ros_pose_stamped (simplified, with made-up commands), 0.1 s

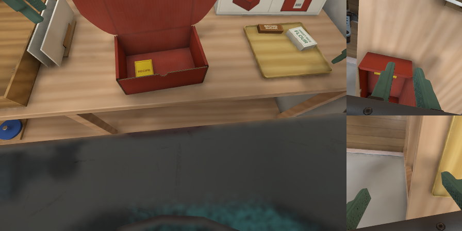R 343 -462 962, 4 -13 -99, 95 31 0, 110. L 520 247 1043, 3 -25 -97, 100 8 1, 30. Base. Head -6 69. Camera 190 -6 1221, 36 -4 -93, -10 -100 0
right_pose: {position: {x: 0.3433, y: -0.4620, z: 0.9616}, orientation: {x: 0.587, y: 0.807, z: -0.040, w: 0.056}}
right_gripper: {position: 0.1100}
left_pose: {position: {x: 0.5198, y: 0.2471, z: 1.0425}, orientation: {x: 0.673, y: 0.729, z: -0.083, w: 0.096}}
left_gripper: {position: 0.0297}
base: {forward: 0.0000, left: 0.0000, turn_left: 0.000}
head: {pan: -0.099, tilt: 1.201}

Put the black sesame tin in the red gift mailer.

right_pose: {position: {x: 0.3431, y: -0.4616, z: 0.9618}, orientation: {x: 0.587, y: 0.807, z: -0.040, w: 0.056}}
left_pose: {position: {x: 0.5198, y: 0.2473, z: 1.0423}, orientation: {x: 0.673, y: 0.729, z: -0.082, w: 0.096}}
base: {forward: -0.0182, left: 0.0042, turn_left: 0.013}
head: {pan: -0.100, tilt: 1.200}
